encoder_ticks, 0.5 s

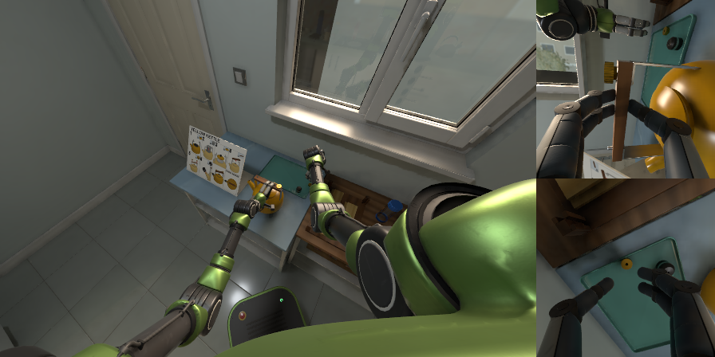R joints 20 30 59 -32 -64 -123, 638 -479 98, 1 0 -100, -36 93 0, 32, tips 0 -25 145, 12 24 147, -12 24 146. L joints -35 12 77 13 -49 -19, 596 -202 171, 65 -75 -14, -9 11 -99, 11, tips 0 9 141, 12 -19 145, -12 -19 146. Torso joints 707. Base. Head -18 52. Camera 102 -24 926, 58 -19 -79, -31 -95 0
2275,2393,2718,1681,1320,646,32,0,-25,145,12,24,147,-12,24,146,1652,2189,2927,2192,1488,1831,11,0,9,141,12,-19,145,-12,-19,146,707,0,0,2048,1842,2645

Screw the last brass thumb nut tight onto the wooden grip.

2273,2401,2674,1667,1343,676,33,0,-25,145,12,25,146,-12,24,146,1652,2191,2916,2190,1482,1831,0,0,-5,134,12,4,136,-12,4,136,707,0,0,2048,1841,2645
